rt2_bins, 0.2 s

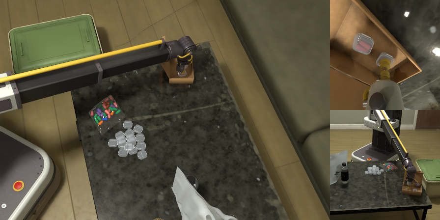R 610 819 19, 0 0 -100, 100 -6 0, 0. Camera 917 -32 1359, -19 42 -89, 88 47 4

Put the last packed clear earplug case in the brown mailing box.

0 128 128 128 128 128 128 0
